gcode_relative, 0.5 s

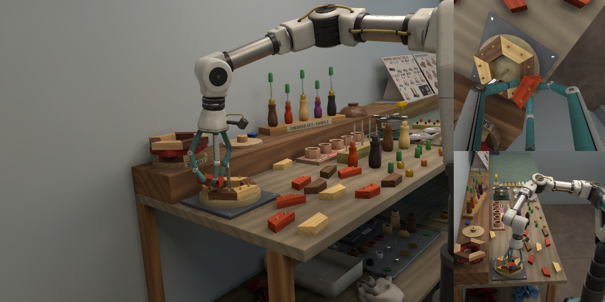R 630 38 86, 16 -3 -99, 12 99 -1, 35, tips 0 -30 200, 15 12 198, -17 12 198. Base. Camera -87 833 403, 62 -75 -22, -78 -62 -7

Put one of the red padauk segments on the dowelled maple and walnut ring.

G91 G1 X0.4 Y0.8 Z-15.9 A0.0 B0.0 C0.0 S19.1
